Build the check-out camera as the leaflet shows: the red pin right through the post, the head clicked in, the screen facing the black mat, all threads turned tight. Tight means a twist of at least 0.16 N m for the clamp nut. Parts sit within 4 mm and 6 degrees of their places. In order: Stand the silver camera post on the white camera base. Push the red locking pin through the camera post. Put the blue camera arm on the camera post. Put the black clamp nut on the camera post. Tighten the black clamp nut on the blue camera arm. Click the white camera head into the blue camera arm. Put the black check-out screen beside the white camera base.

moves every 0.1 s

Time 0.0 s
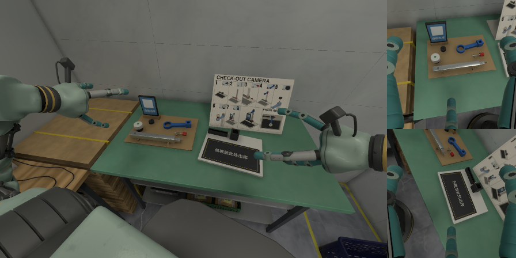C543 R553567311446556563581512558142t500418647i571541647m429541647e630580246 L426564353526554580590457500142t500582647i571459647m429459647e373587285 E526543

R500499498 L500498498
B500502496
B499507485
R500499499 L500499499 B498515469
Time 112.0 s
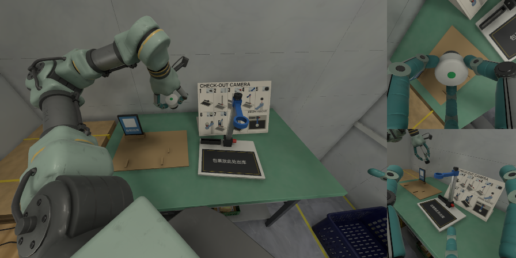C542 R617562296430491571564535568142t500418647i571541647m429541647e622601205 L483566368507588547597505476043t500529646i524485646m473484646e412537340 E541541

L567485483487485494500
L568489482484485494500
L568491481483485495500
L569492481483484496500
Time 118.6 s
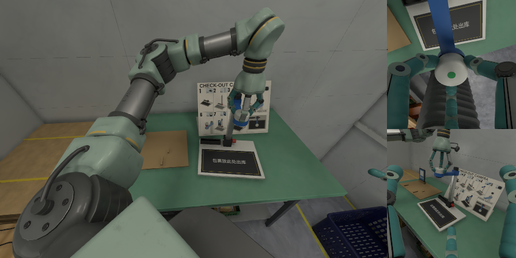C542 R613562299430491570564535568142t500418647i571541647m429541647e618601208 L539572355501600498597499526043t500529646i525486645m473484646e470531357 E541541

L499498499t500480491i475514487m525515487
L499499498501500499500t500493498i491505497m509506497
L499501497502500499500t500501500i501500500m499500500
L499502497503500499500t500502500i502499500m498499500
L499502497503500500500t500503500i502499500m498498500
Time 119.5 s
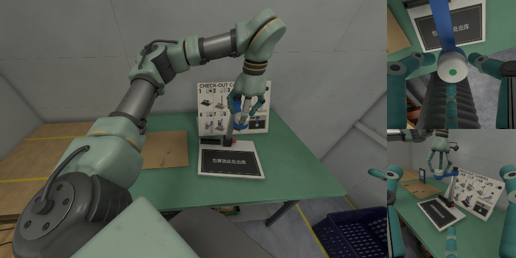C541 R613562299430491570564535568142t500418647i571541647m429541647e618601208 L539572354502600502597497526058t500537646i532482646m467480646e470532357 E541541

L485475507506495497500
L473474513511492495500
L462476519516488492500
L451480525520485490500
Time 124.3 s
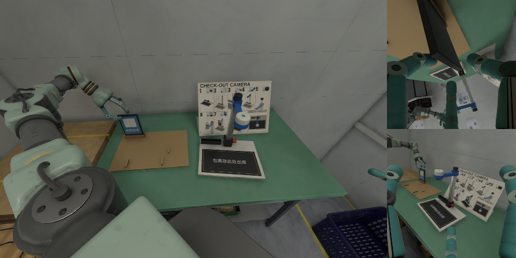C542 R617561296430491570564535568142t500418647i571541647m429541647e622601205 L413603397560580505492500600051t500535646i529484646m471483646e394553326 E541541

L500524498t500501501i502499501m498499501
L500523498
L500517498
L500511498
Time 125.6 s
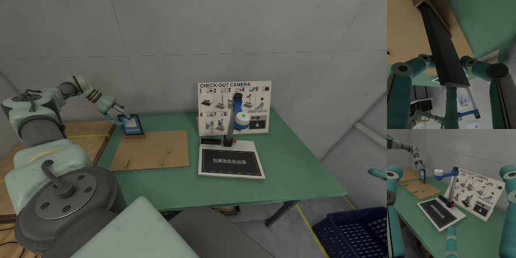C542 R617561296430491571564535568142t500418647i571541647m429541647e622601205 L413612397560580505492500600032t500521649i522487646m478487646e394554326 E541541

Li499500500
hold
Lt500494498
Lt500492497i498502501m501502501
Lt500491495i498503500m501503501
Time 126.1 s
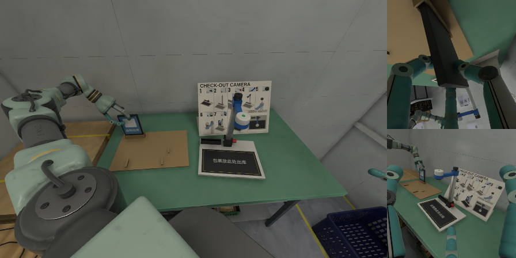C542 R617561296430491571564535568142t500418647i571541647m429541647e622601205 L413612397560580505492500600025t500510647i522486647m478486647e394554326 E541541

Lt500491495i497505500m501505501
Lt500491494i497507499m501507500
Li497508498m501508498
hold
L500493499
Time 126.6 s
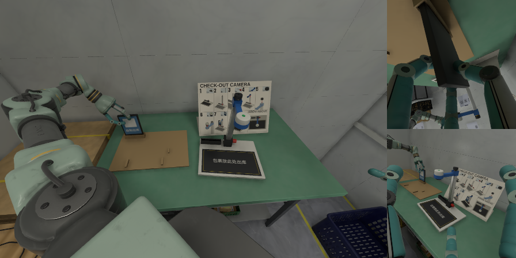C542 R617561296430491571564535568142t500418647i571541647m429541647e623601205 L413612397560580505492500600024t500511646i521487647m478488647e394554326 E541541

L500483499
L500473498
L500466498
L500468497
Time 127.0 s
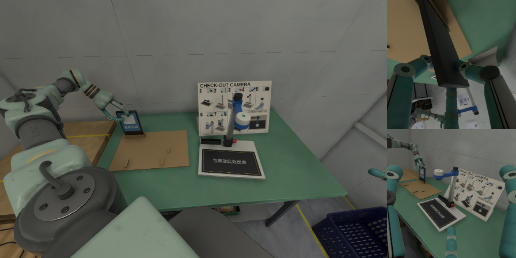C542 R617561296430491570564535568142t500418647i571541647m429541647e623601205 L413605397559580505492500600024t500511646i521487647m479488647e394554325 E541541

L500478498
hold
hold
hold
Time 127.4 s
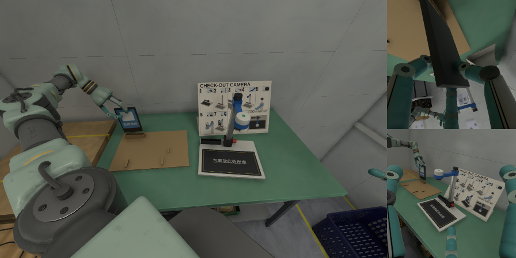C542 R617562296430491571564535568142t500418647i571541647m429541647e623601205 L413601397559580505492500600024t500511646i521487647m478488647e393553325 E541541

hold
L506496497
L513494496
L525491495500501500500
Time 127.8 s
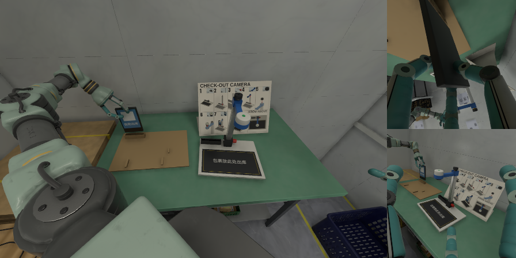C542 R617561296430491570564535568142t500418647i571541647m429541647e623601205 L415601397559580505492500600024t500511646i521487647m478488647e393553324 E541541

L537489494500502500500
L550486493499503499500
L559484492499503499500
L565483491499503499500
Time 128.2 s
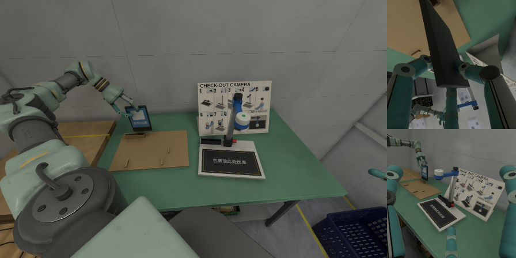C542 R618562296430491570564535568142t500418647i571541647m429541647e623601205 L430598395560580502495501600024t500511646i521487647m478488647e392552323 E541541

L568482490500503500500
L569481490500504500500
L569482490500504500500
L569483490499504499500
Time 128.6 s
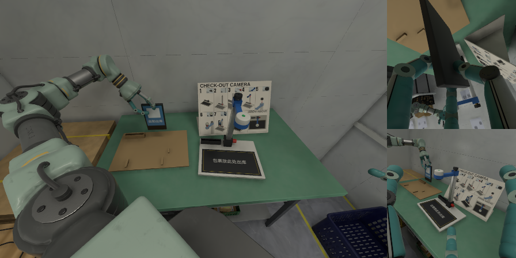C542 R617561296430491570564535568142t500418647i571541647m429541647e622601205 L451593393559581500499501600024t500511646i521487647m478488647e393552325 E541541

L569486490499504499500
L569490490499504499500
L569494490
Re500499501 L569498490499503500500e528497526
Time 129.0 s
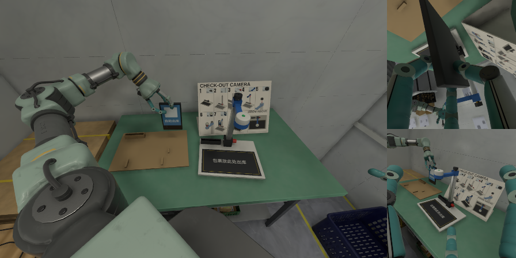C542 R617562296430491570564535568142t500418647i571541647m429541647e622601205 L473590390559580497503502600024t500511646i521487647m478488647e400552332 E541541

L570500490499504500500
L570502490500504499500
L570503490500504499500
L569505490500503499500
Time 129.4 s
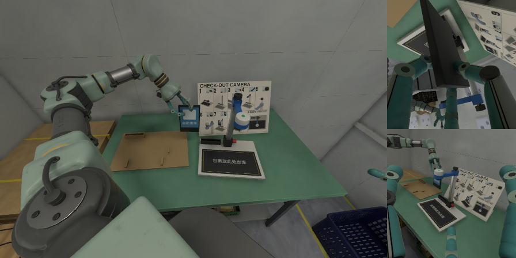C542 R617562296430491570564535568142t500418647i571541647m429541647e622601205 L495592387559580493507503600024t500511646i521487647m478488647e409552340 E541541

L568505490499503499500
L563507491500503499500
L555510491500503500500
L542512493500502500500
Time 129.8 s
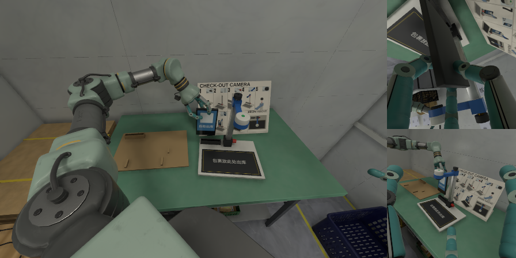C542 R614562299430491570564535568142t500418647i571541647m429541647e619601208 L511595388559580491510504599024t500511646i521487647m478488647e418552351 E541541

L530512495
L517511497500501499500
L508509498
L502505498
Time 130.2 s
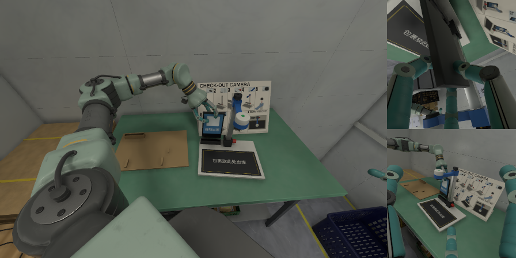C542 R614562299430491570564535568142t500418647i571541647m429541647e618601208 L517599388559580490512504599024t500511646i521487647m478488647e423554353 E541541

hold
hold
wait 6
L498499498
L498500498
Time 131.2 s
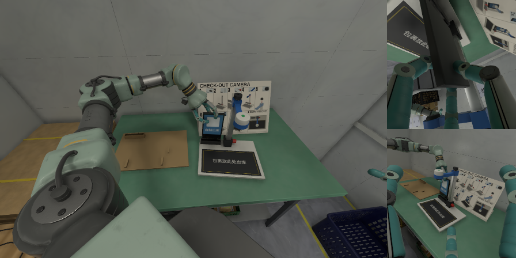C542 R614562299430491570564535568142t500418647i571541647m429541647e619601208 L517600388560580490512504599024t500511646i521487647m478488647e423554353 E541541

L498503498
L498506498
L499509498
L499510498
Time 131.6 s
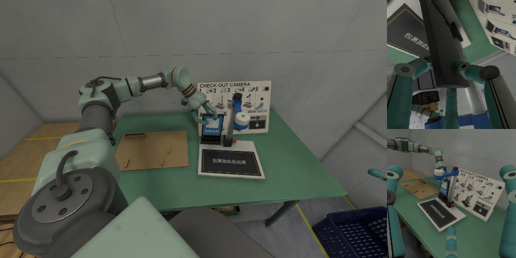C542 R614562299430491570564535568142t500418647i571541647m429541647e619601208 L516602388560580490512504599024t500511646i521487647m478488647e423555353 E541541

L500509499
L500507499
hold
hold
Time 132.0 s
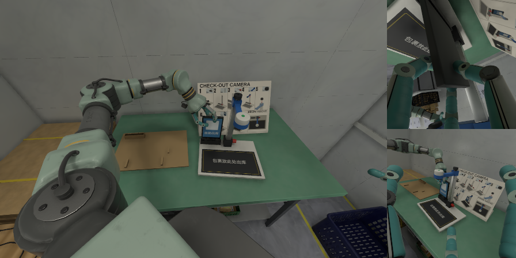C542 R614562299430491570564535568142t500418647i571541647m429541647e619601208 L516605388560580490512504599024t500511646i521487647m478488647e423556353 E541541

hold
hold
L500501498
L500505498500500501500
L500509498
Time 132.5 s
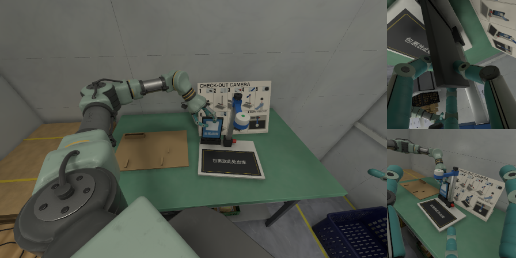C542 R614562299430491570564535568142t500418647i571541647m429541647e619601208 L516606388560580490512504599024t500511646i521487647m478488647e423557353 E541541

L500511499
L500510499
L500507499
L499504498
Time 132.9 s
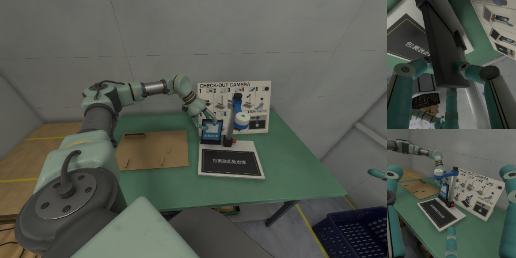C542 R614562299430491570564535568142t500418647i571541647m429541647e618601208 L517610388559580490512504599024t500511646i521487647m478488647e424558353 E541541

hold
Lt500499501i501500499m500500499
Lt500498501i501501499
Lt500497501i502501498m501500498
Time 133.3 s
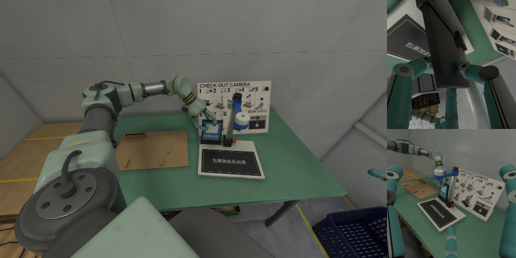C541 R614562299430491570564535568142t500418647i571541647m429541647e619601208 L516610388559580490512504599026t500512648i521487647m478487647e423558353 E541541

Lt500495499i502503498m502502497
L500500499t500498499i501501499m501501499
Lt500501499i499500501m500500501
L500499499t500502499i501500501m498500501
Lt500503500i502499501m497499501
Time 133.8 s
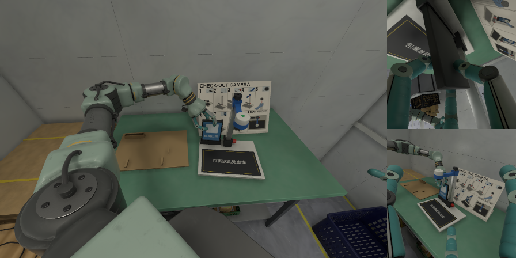C541 R614562299430491570564535568142t500418647i571541647m429541647e618601208 L516611388559580490512504599027t500512648i521486646m478486646e423558353 E541541

Lt500504500i504498500m496498500
Lt500512499i507496500m493496500
Lt500521499i512494500m488494500
Lt500517499i509496500m492496500
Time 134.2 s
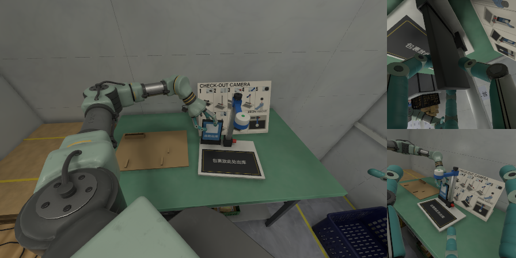C542 R614562299430491570564535568142t500418647i571541647m429541647e619601208 L516611388559580490512504599045t500524647i528482646m471482647e424558353 E541541

Li504499500m497499500
Li498502500m503502500
L500498498i496503500m504503500
Li497502500
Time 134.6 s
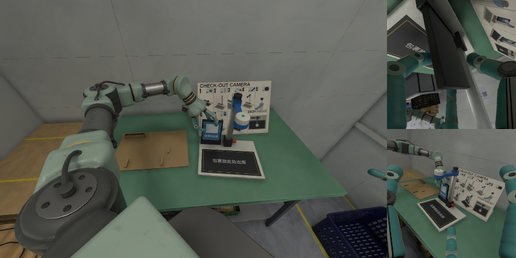C542 R614562299430491570564535568142t500418647i571541647m429541647e619601208 L517611388559580490512504599055t500534647i531482646m469482647e424558353 E541541

L499494497
L499489496
L498482495501499501500
L498476493504499502500
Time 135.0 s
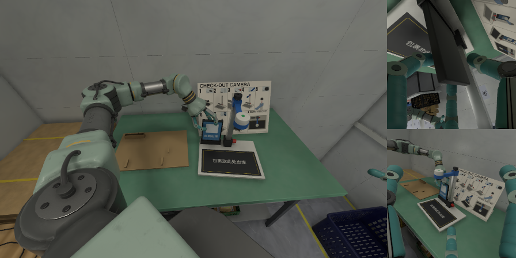C542 R614562299430491570564535568142t500418647i571541647m429541647e619601208 L516608387559580490512504599052t500534647i530483646m470483647e423557353 E541541

L496472491508498504500e493484498
L494470488513496507500
L490471485520494510500
L487475482526492513500
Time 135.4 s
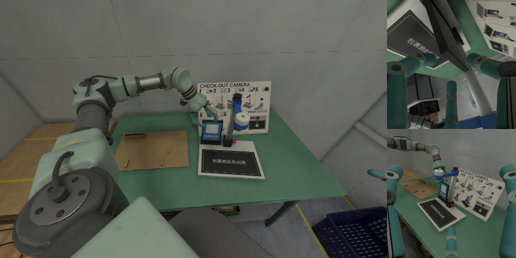C542 R614562299430491570564535568142t500418647i571541647m429541647e618601208 L515602385555583499509496600052t500534647i529483646m470483647e419553351 E541541

L485478480531491515500
L484480479534490515500
L485482480533490514500
L487484482530491513500
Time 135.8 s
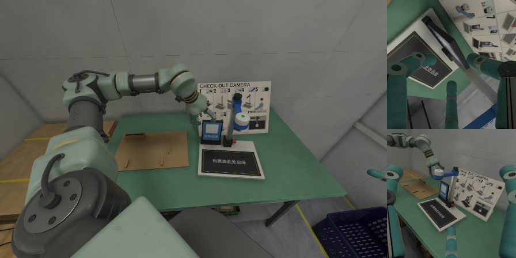C542 R617562296430491570564535568142t500418647i571541647m429541647e622601205 L513595376538585536502461592052t500534647i529483646m470483647e420548347 E541541

L490487486525493510500
L492490489519495508500
L495493493512497505500
hold
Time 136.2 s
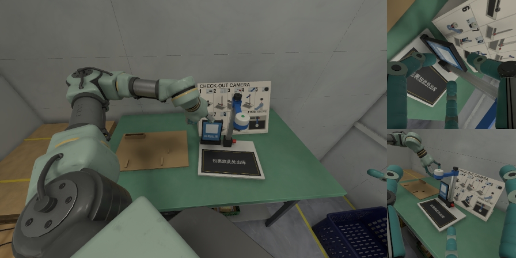C541 R614562299430491570564535568142t500418647i571541647m429541647e618601208 L506591376527578557501440580052t500534647i529483646m470483647e420546352 E541541

hold
hold
L499499499
hold
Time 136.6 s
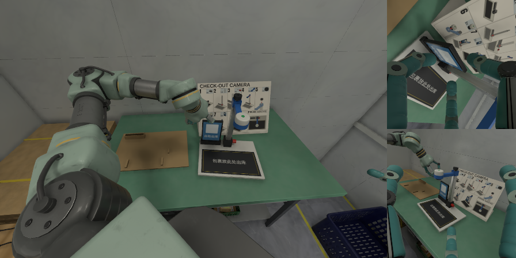C542 R617562296430491570564535568142t500418647i571541647m429541647e622601205 L509591373526577559502439579052t500534647i529483646m470483647e425545349 E541541

hold
hold
hold
hold
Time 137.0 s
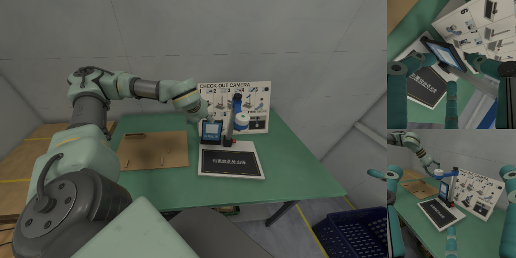C541 R614562299430491570564535568142t500418647i571541647m429541647e618601208 L506591376526577559502439579052t500534647i529483646m470483647e421545352 E541541

hold
hold
hold
hold
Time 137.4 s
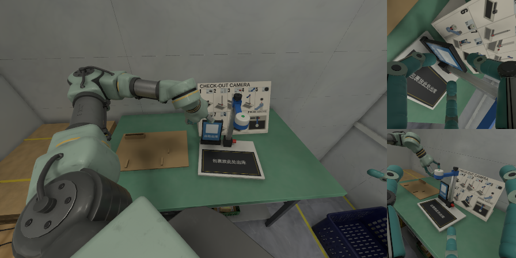C541 R614562299430491570564535568142t500418647i571541647m429541647e618601208 L506591376526577559502439579052t500534647i529483646m470483647e421545352 E541541

done
